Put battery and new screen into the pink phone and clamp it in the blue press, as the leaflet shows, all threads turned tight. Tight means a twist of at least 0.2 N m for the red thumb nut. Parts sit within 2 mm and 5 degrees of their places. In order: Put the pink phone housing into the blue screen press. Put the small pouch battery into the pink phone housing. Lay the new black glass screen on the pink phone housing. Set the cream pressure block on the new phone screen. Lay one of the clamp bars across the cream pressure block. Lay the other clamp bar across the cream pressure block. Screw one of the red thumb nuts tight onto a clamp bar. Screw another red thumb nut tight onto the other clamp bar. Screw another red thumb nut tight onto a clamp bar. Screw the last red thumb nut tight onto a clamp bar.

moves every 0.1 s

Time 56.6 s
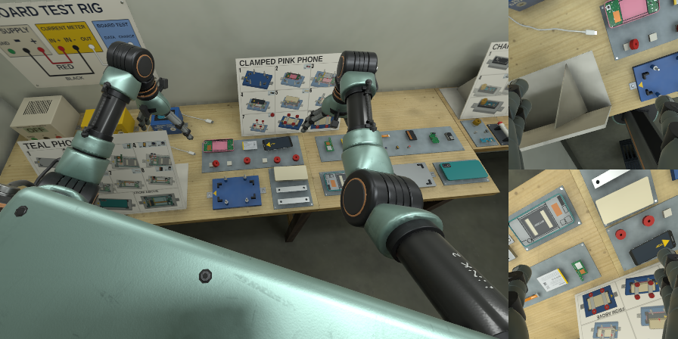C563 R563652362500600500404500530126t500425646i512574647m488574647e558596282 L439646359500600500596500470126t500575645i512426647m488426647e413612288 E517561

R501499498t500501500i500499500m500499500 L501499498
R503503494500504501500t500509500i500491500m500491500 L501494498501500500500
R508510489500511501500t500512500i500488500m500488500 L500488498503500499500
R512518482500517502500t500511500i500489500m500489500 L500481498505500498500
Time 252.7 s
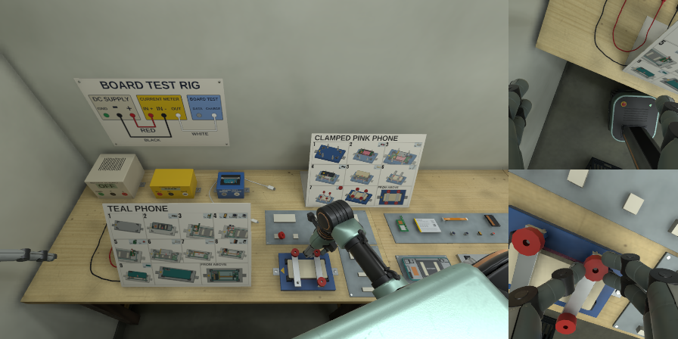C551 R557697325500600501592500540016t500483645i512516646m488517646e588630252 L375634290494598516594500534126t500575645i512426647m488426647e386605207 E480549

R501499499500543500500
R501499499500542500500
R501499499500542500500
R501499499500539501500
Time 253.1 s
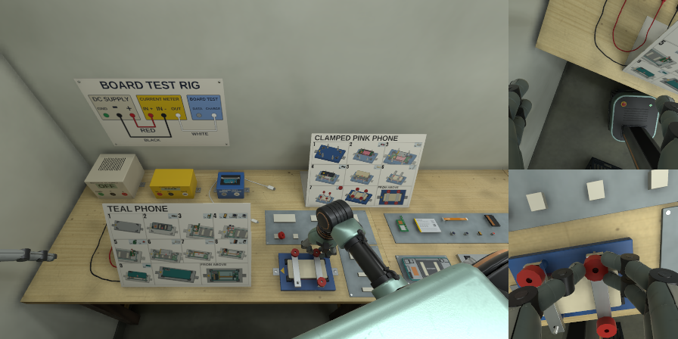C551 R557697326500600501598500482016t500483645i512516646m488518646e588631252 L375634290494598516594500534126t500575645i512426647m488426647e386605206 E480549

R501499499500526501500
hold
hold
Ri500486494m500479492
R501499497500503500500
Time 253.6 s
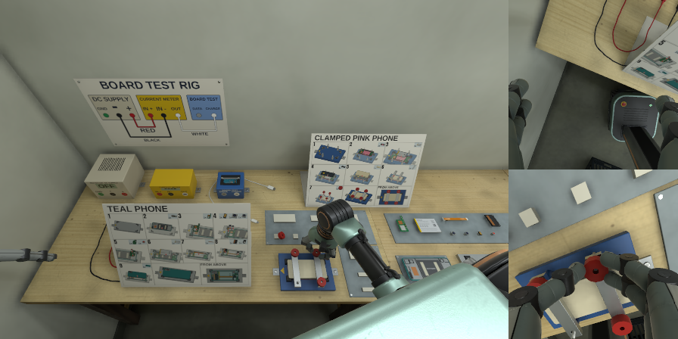C551 R557697326500600501594500467016t500483645i512515645m488518646e588630252 L375634290494598516594500534126t500575645i512426647m488426647e386605206 E480549

R501499498499515500500
R501499498499525500500
R501499497500520500500
R500499496
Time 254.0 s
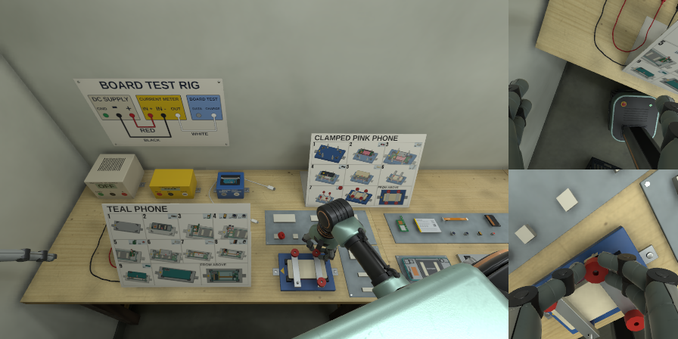C551 R558697326500600501584500446015t500484645i512512645m488519647e588630252 L374634290494598516594500534126t500575645i512426647m488426647e385605206 E480549

R500499496500502500500i500490496m500477491
hold
Rt500517492i500493497m500482493
Rt500506498i500498499m500494498
Rt500499500i500501500m500501500
Rt500498500i500502500m500502500
R499499496t500497500i500504500m500503500
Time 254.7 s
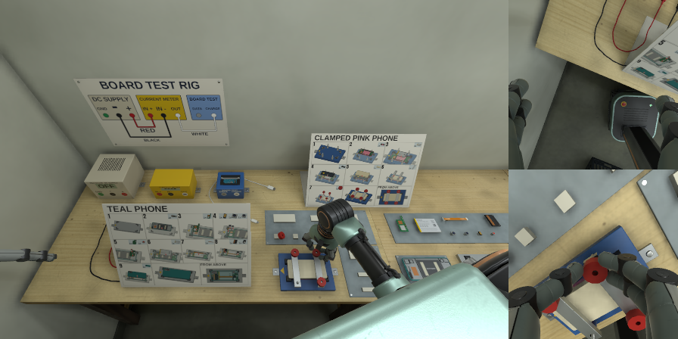C551 R558697326500600501583500444020t500481645i512513645m488521647e588630252 L375634290494598516594500534126t500575645i512426647m488426647e385605206 E480549

Rt500497500i500505500m500504500
Rt500495500i500509501m500503500
Ri500510501m500501500
Ri500507501
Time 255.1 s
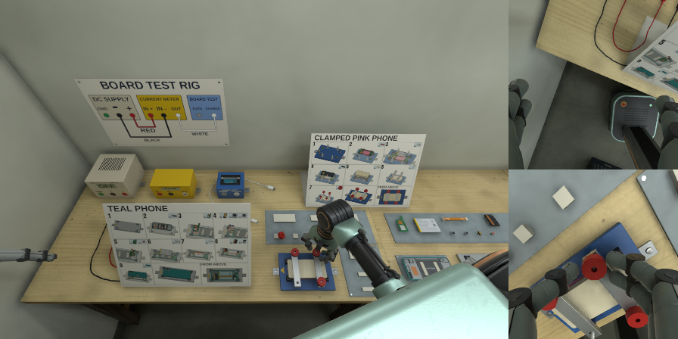C551 R558697326500600500583500444030t500476645i512523646m488524647e588630253 L375634290494598516594500534126t500575645i512426647m488426647e386605207 E480549

Ri500503501
hold
Ri500499500
hold
hold
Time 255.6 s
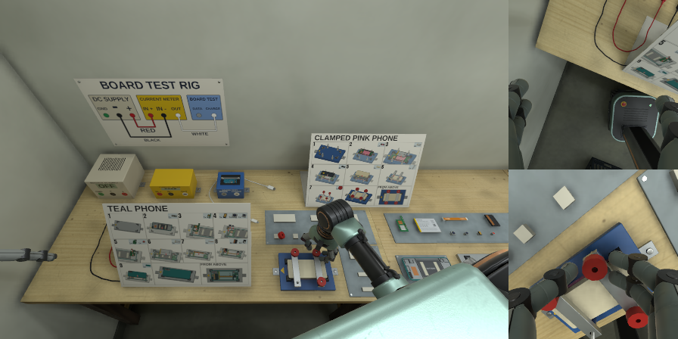C551 R557697326500600500583500444031t500475645i512524646m488524647e588630252 L375634290494598516594500534126t500575645i512426647m488426647e386605207 E480549

R500489500
R499480501500498500500
R497480502503490499500
R495486504506481497500
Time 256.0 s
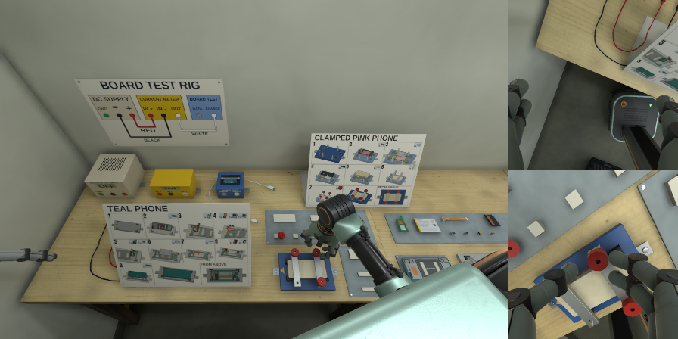C551 R556690327501600503588501453031t500475645i512524646m488524647e589630253 L374634290494598516594500534126t500575645i512426647m488426647e386605207 E480549

R492491505508475496500
R491495507508474497500
R491497507509474498500
R491499507509475499500
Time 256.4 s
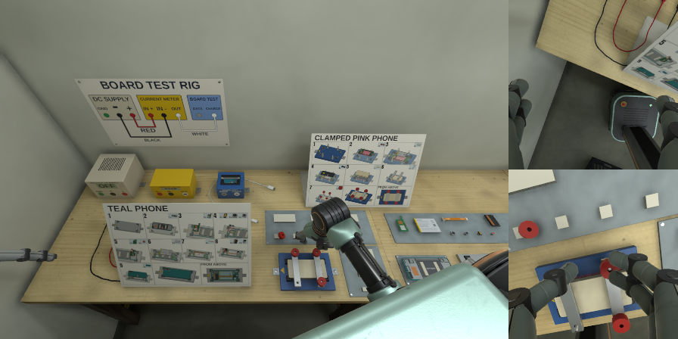C551 R553688330502599516599500488031t500475645i512524646m488524647e585631249 L375634290494598516594500534126t500575645i512426647m488426647e386605207 E480549

R491500507509475500500
R492499508509475500500
R492499508509474501500
R492500508509474502500
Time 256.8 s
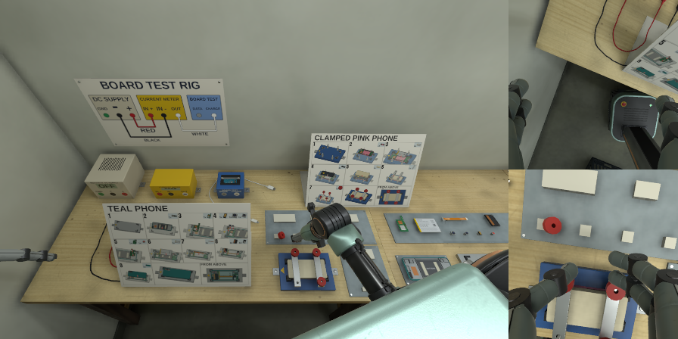C551 R549688334493596527597500524031t500475645i512524646m488524647e585631246 L375634290494598516594500534126t500575645i512426647m488426647e386605207 E480549

R492500508508474503500
R492500508508475504500
R492500508508475505500
R492500508508475505500
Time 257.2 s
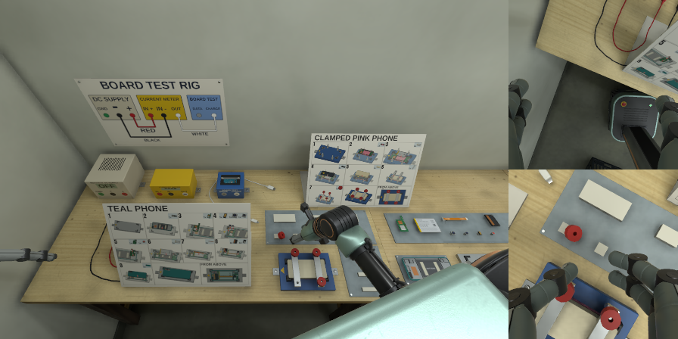C551 R544689338477592533582500558031t500475645i512524646m488524647e591629246 L374634290494598516594500534126t500575645i512426647m488426647e386605207 E480549

R493500509507475506500
R492500509506475506500
R493503509506474507500
R493505508505474508500
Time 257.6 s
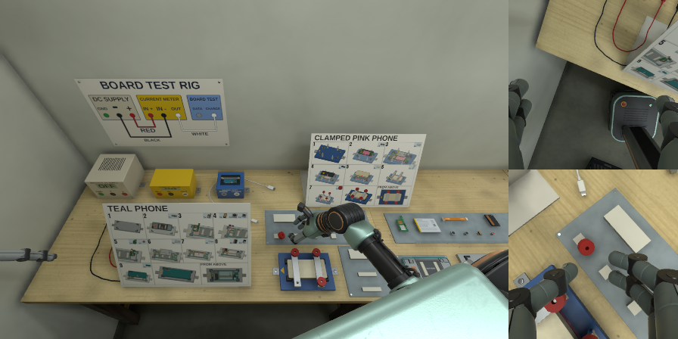C551 R540690342458586528555500583031t500475645i512524646m488524647e596627252 L374634290494598516594500534126t500575645i512426647m488426647e386605207 E480549

R495507507504474508500
R496509507504474508500
R498511505503475508500
R499512503503474509500
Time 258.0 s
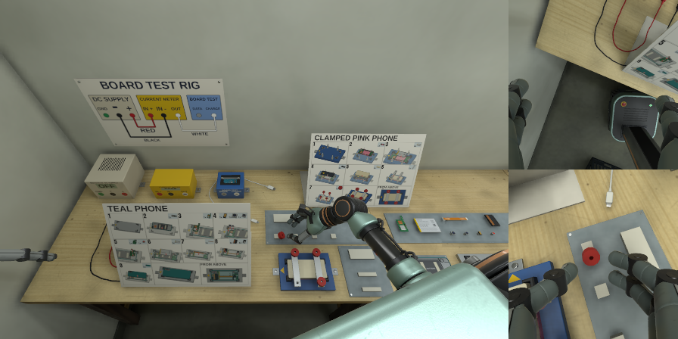C551 R538694344440579513522500598031t500475645i512524646m488524647e595627261 L374634290494598516594500534126t500575645i512426647m488426647e386605207 E480549

R499513502502475509500
R500513501501477508500
R500510500501485505500
R501506499
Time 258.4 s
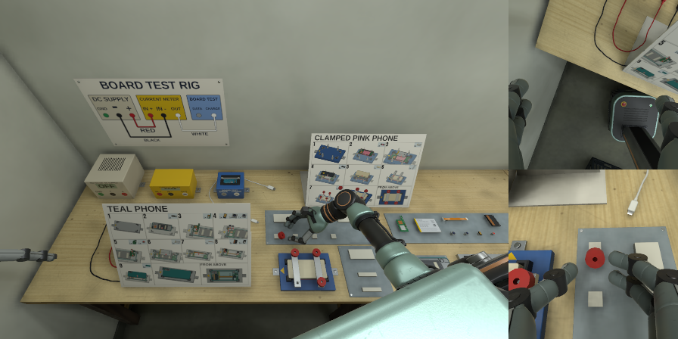C551 R538699344432573497495500600031t500475645i512524646m488524647e590627272 L375634290494598516594500534126t500575645i512426647m488426647e386605206 E480549

R500503498500499500500
R500500499
hold
hold
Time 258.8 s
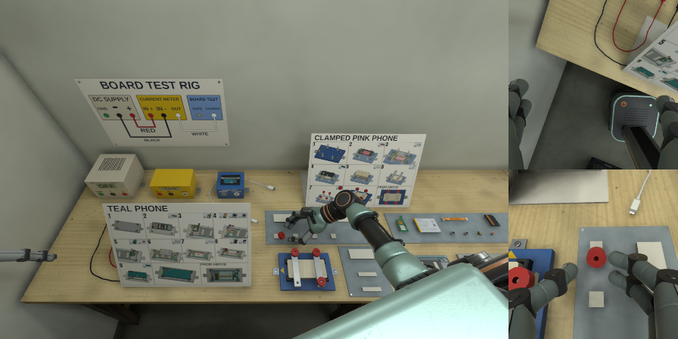C551 R538699344432573497495500600031t500475645i512524646m488524647e589627273 L375634290494598516594500534126t500575645i512426647m488426647e386605207 E480549

hold
hold
hold
R500500500
hold
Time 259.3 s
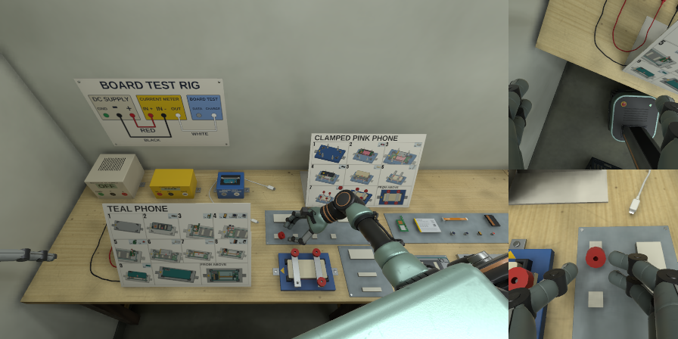C551 R538699344432573497495500600031t500475645i512524646m488524647e589627273 L375634290494598516594500534126t500575645i512426647m488426647e386605207 E480549

hold
R501499499
hold
R498502499
R493508498
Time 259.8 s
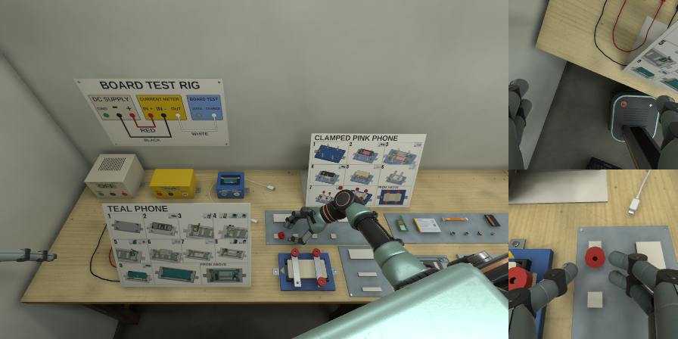C551 R537700344432573497495500600031t500475645i512524646m488524647e588627273 L375634290494598516594500534126t500575645i512426647m488426647e386605207 E480549

R489513498501500498500
R488514499502501496500
R489511499503501496500
R494506499
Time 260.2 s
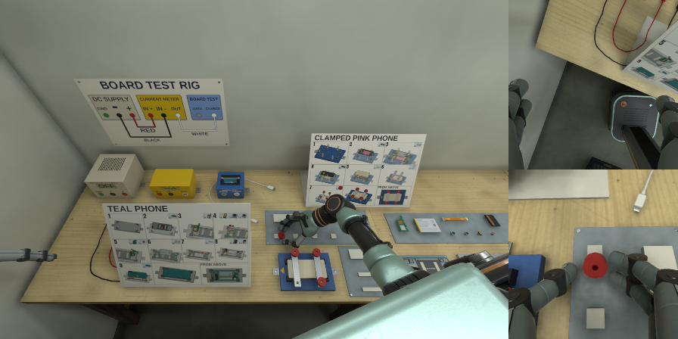C551 R533705344434576499496498600031t500475645i512524646m488523647e583629272 L375634290494598516594500534126t500575645i512426647m488426647e386605206 E480549

hold
Rm500501500
R500502499
Rt500505500i500495500m500496500
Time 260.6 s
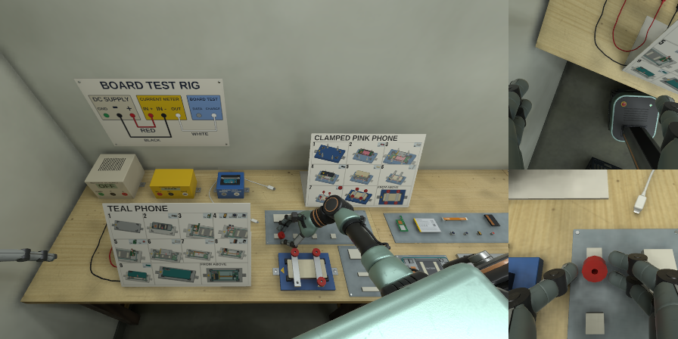C551 R532706345435576500496496600031t500475645i512524646m488523646e583630273 L374634290494598516594500534126t500575645i512426647m488426647e386605207 E480549

hold
Rm500497501
Rt500505500i500495500m500497501
Rt500505500m500496500
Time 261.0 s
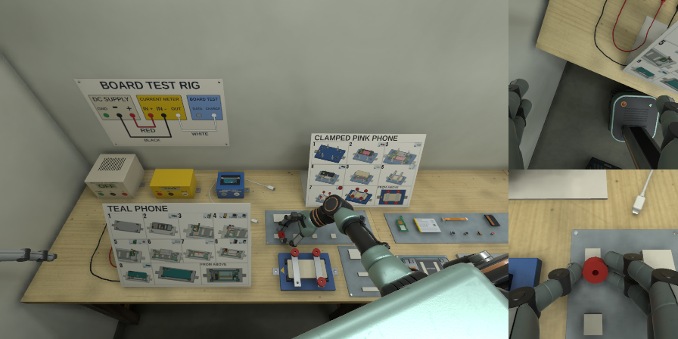C551 R532705345435576500496496600022t500480645i512519646m488521646e583630273 L375634290494598516594500534126t500575645i512426647m488426647e386605207 E480549

Rt500502500i500496500m500499500
Ri500499500
Rt500506498i500496499m500496499
Rt500511496i500493497m500492498
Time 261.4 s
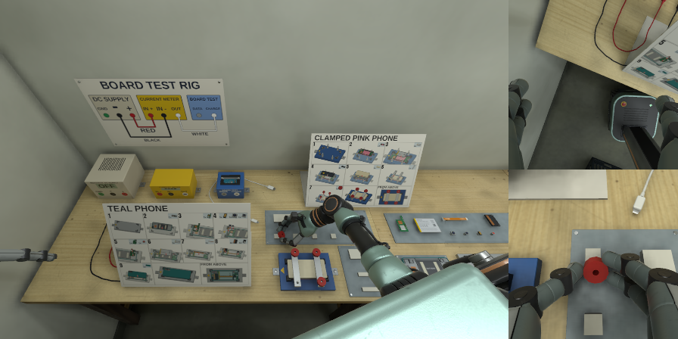C551 R532705345435576500496496600020t500482646i512517647m488521646e583630273 L375634290494598516594500534126t500575645i512426647m488426647e386605207 E480549

Rt500513494i500491496m500489497
Rt500512495i500491496
Ri500491497
Rm500488497
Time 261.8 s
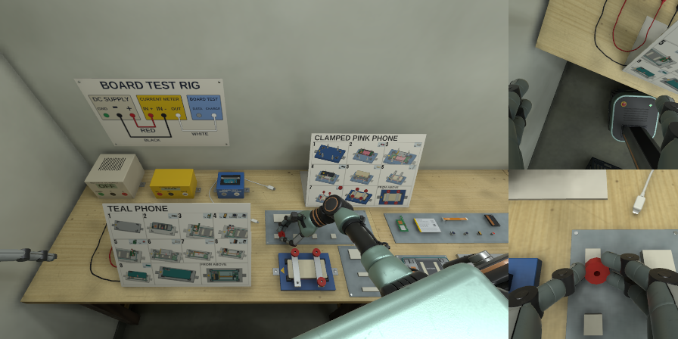C551 R532706345435576500496496600017t500484645i512516646m488521646e583630273 L375634290494598516594500534126t500575645i512426647m488426647e386605207 E480549

hold
hold
R501491497
R502480497499499500500
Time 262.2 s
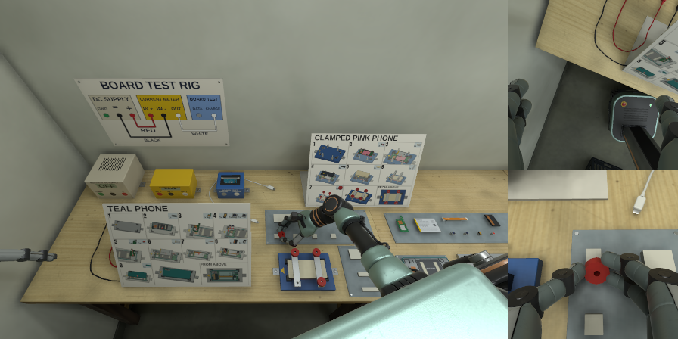C551 R532705344435576500496497600017t500484645i512516646m488520646e583630272 L375634290494598516594500534126t500575645i512426647m488426647e386605207 E480549

R502468497499496499500t500509497i500493498m500490498
R502465494500490498500t500507498i500494499m500492498
R502471492501480496500t500508497i500494498
R502482490501472495500t500510496i500493497m500491497
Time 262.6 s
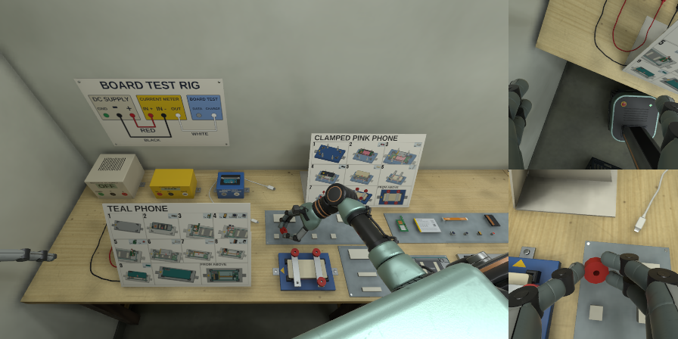C551 R533692342439578491482497598018t500483645i512516646m488520647e587628272 L374633290494598516594500534126t500575645i512426647m488426647e385605207 E480549

R501489489501468494500t500511496i500492497m500490497
R501492488502467493500t500512495i500492497m500489496
R502495486504467493500
R502496484505467494500
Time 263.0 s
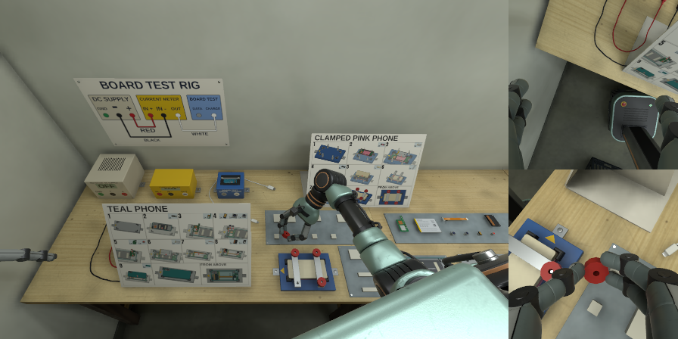C551 R534689337456584469439497579017t500483645i512515646m488520646e580629278 L375634290494598516594500534126t500575645i512426647m488426647e386605206 E480549

R503498483505467495500t500510496i500493498m500491497
R503498484505467495500t500511496m500490497
R502499484506467495500t500512495i500492497
R502499484507467496500t500510496i500493498
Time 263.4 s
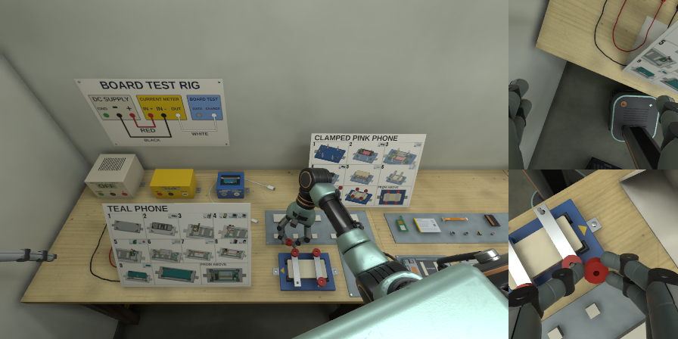C551 R535689330479590461410498543017t500483645i512516646m488520646e571631277 L375634290494598516594500534126t500575645i512426647m488426647e386605206 E480549

R502499483507467497500t500509497i500494498m500491497
R503499483507468498500t500508497i500495498m500492497
R503500482507468499500
R503500482507467500500m500492498
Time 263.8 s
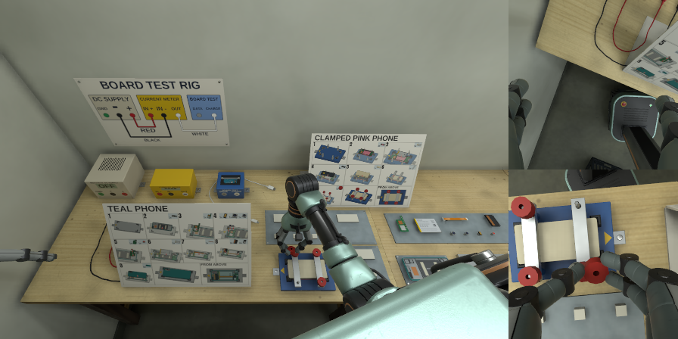C551 R537689324499594465400498498018t500483645i512516646m488520646e564634269 L375634290494598516594500534126t500575645i512426647m488426647e386605206 E480549

R503499483507467501500
R503499483507467502500
R504500483507467503500
R504500482507467503500
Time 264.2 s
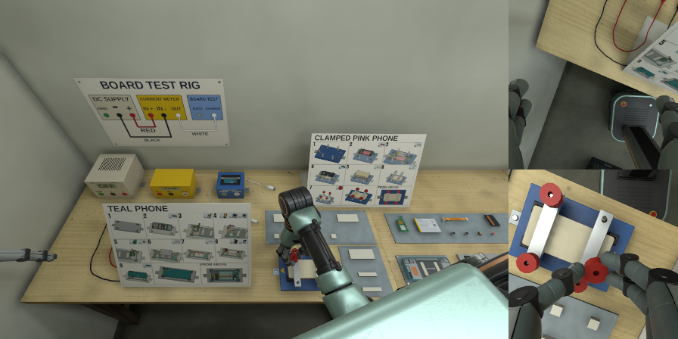C551 R538689317511597478412499452018t500483645i512516646m488520647e559635255 L375634290494598516594500534126t500575645i512426647m488426647e386605207 E480549

R504499483506468504500
R504499482505468505500
R505500483505468505500
R505501483505467506500
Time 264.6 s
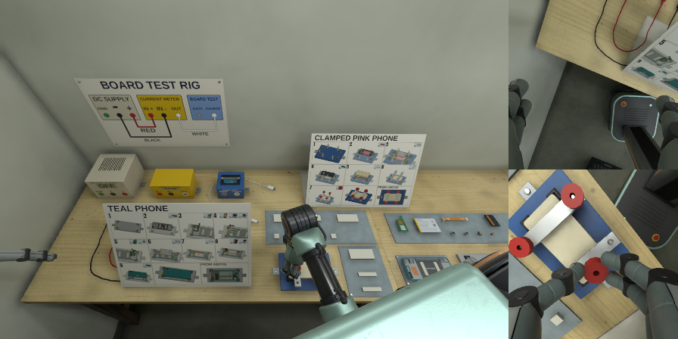C551 R539689310511599491443499418018t500483645i512516646m488520647e559634240 L375634290494598516594500534126t500575645i512426647m488426647e386605207 E480549

R505501484504468506500m500491497
R505503484503467507500m500492497
R505507487502467507500m500491497
R504511492501470507500t500510496i500494498
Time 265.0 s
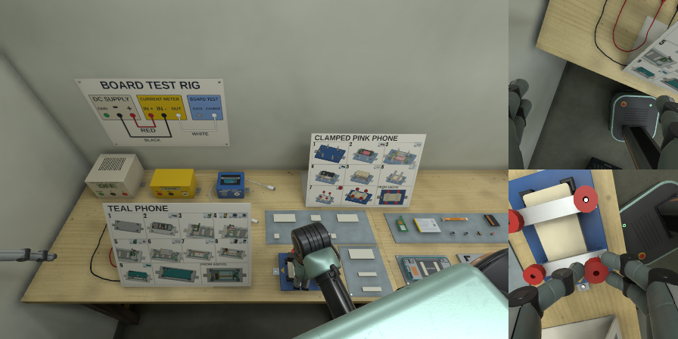C551 R541690305504600500486500401018t500483645i512516646m488520646e565632230 L375634290494598516594500534126t500575645i512426647m488426647e386605207 E480549

R502509496500480505500t500508497i500495499m500492498
R501505499500492502500
hold
R501500499m500492497
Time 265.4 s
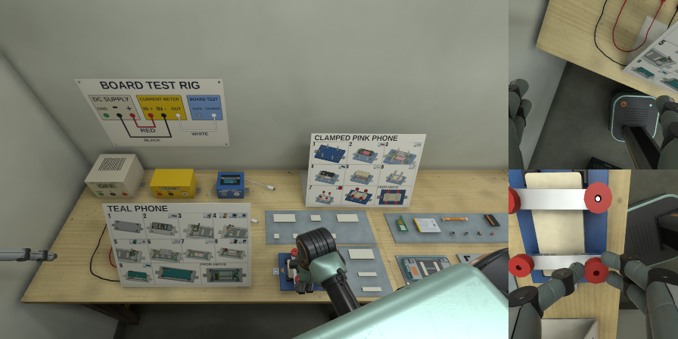C551 R541693304500600500504500400018t500483645i512516646m488520647e568632229 L374634290494598516594500534126t500575645i512426647m488426647e386605207 E480549

hold
hold
hold
hold
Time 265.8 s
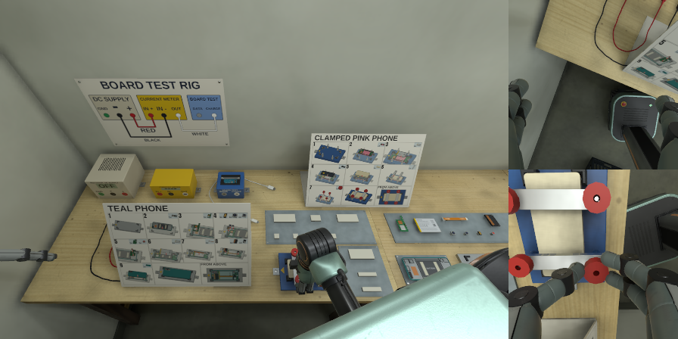C551 R541693304500600500504500400018t500483645i512516646m488520646e568631229 L374634290494598516594500534126t500575645i512426647m488426647e386605207 E480549

hold
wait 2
R501502499
R500503498
R500503498
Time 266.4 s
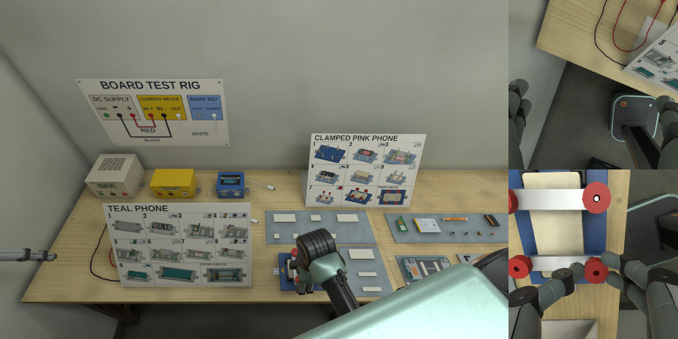C551 R541694304500600500504500400018t500483645i512516646m488520646e568631229 L375634290494598516594500534126t500575645i512426647m488426647e386605207 E480549

R500502499
R501503500
R501503500
R501503499
